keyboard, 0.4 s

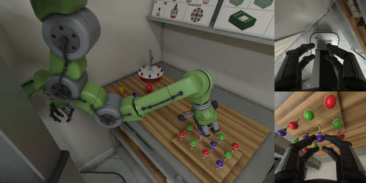R 249 504 402, 34 94 7, -18 0 98, 19, tips 18 -17 147, 18 17 147, -18 11 145, -18 -11 145. L -428 594 582, 0 100 0, 100 0 -5, 29, tips 18 23 147, 18 -22 146, -18 -22 146, -18 22 146. Base. Camera 619, -3 60 80, 100 6 0

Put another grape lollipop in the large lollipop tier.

R> d1 r54 w28 q4 x15
